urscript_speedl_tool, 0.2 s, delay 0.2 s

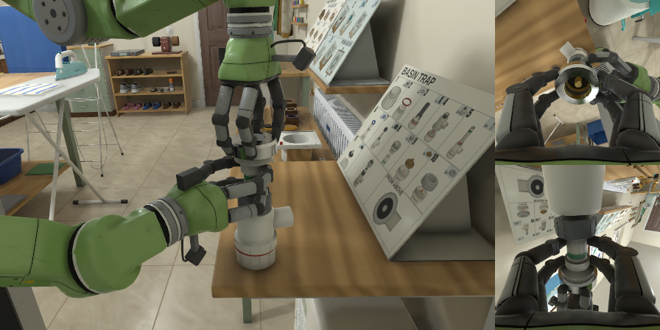R -1 236 496, 67 -1 74, -74 0 67, 25, tips 19 -21 145, 18 20 145, -18 24 146, -18 -25 146. L 2 178 501, 0 100 0, -50 0 -87, 56, tips 19 36 146, 18 -36 146, -18 -35 146, -18 36 146. Base. Camera 394, -1 40 92, 100 3 0

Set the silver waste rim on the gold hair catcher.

speedl(in_tool([0.000, 0.000, 0.000, 0.00, 0.00, 0.00]), a=5) # right
rq_move(235) # right
set_thumb([0.000, 0.000, 0.000]) # right
set_index([0.000, 0.000, 0.000]) # right
set_middle([0.000, 0.000, 0.000]) # right
set_ring([0.000, 0.000, 0.000]) # right
speedl(in_tool([-0.003, 0.000, -0.002, 0.00, 0.00, 0.00]), a=5) # left
rq_move(131) # left
set_thumb([0.000, 0.009, 0.000]) # left
set_index([0.000, -0.008, 0.001]) # left
set_middle([0.000, -0.008, 0.001]) # left
set_ring([0.000, 0.011, 0.001]) # left
set_base([0.000, 0.000, 0.00])
